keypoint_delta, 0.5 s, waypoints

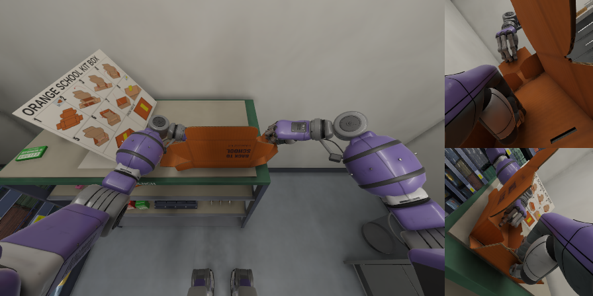R 174 411 353, -30 87 38, -93 -35 7, 0, tips 14 32 124, 20 45 124, 4 47 124, -12 47 122. L -37 485 372, 51 86 2, -86 51 -2, 0, tips 22 -44 81, 17 -47 124, 6 -44 75, -10 -40 66. Base. Head 0 52. Camera 1385, 0 79 62, 100 0 0

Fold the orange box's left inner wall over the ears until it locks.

R393467522576517458573531458t503513497i500494498m500499500r500496499 L501507499498502499498502500t500500500i499496501m500500500r500500500 B500500500 E501499
